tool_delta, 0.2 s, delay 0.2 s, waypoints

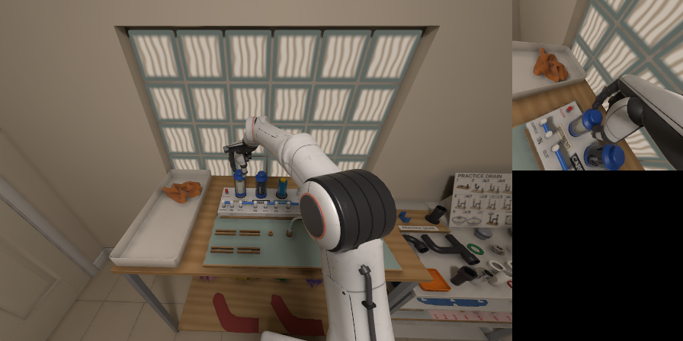R -79 495 682, -1 100 1, -48 -2 88, 21, tips 10 39 176, 31 98 178, 9 63 98, -14 59 88, -31 57 80. Base. Camera 697, 0 58 81, 100 0 0

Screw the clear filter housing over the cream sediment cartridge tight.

R499501499499500500479t492517500i508483499m500500500r500500500l500500500 B501501500
